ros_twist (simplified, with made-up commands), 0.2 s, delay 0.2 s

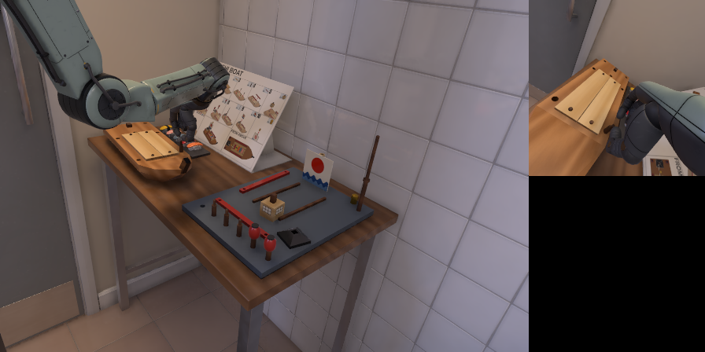R 425 404 932, -3 2 -100, -27 96 3, 10, tips 22 36 128, 23 77 130, 8 53 89, -13 48 79. Base. Camera 230 -644 1372, 38 80 -46, 92 -37 10

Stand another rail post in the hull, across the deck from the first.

twist: {linear: {x: 0.010, y: -0.199, z: 0.047}, angular: {x: -0.04, y: -0.01, z: -0.32}}
gripper: {position: 0.010}
thumb: {thumb_x: 0.000, thumb_y: 0.000, thumb_z: 0.000}
index: {index_x: 0.000, index_y: 0.000, index_z: 0.000}
middle: {middle_x: 0.000, middle_y: 0.000, middle_z: 0.000}
ring: {ring_x: 0.000, ring_y: 0.000, ring_z: 0.000}
cmd_vel: {linear: {x: 0.000, y: 0.000}, angular: {z: 0.00}}
